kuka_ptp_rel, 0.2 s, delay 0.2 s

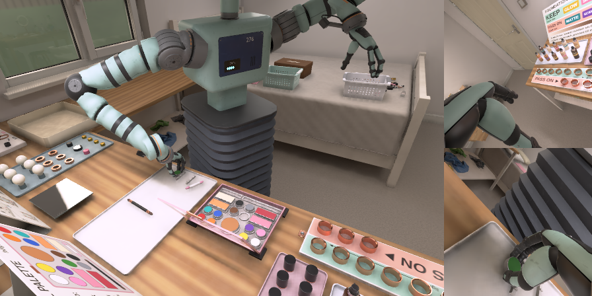R joints -30 74 -31 126 -114 59 64, 55 -297 17, 0 0 -100, -44 90 0, 21, tips 13 23 104, 20 56 105, 5 58 105. L joints 113 79 -88 131 -127 86 -124, 418 176 411, 0 0 -100, -100 0 0, 81, tips 13 10 103, 18 -89 104, 3 -90 105. Torso joints 324. Base. Camera 863 -554 642, -73 43 -53, 53 85 -4

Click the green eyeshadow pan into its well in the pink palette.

R: PTP_REL {A1 0.77, A2 1.34, A3 0.65, A4 1.84, A5 0.20, A6 1.29, A7 0.78}
R: GRIP(6.2)
